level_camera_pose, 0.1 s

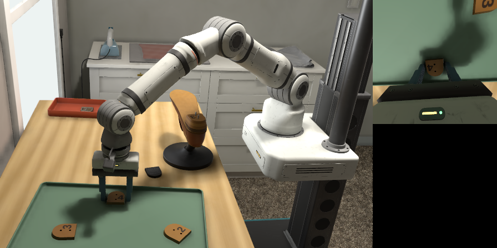R -139 637 880, -1 100 0, -100 -1 -6, 53. Base. Camera 653, 3 43 90, 100 -7 0
R465659470499600500400499494053 B500500500

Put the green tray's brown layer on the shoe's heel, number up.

R465659470499600500400499494036
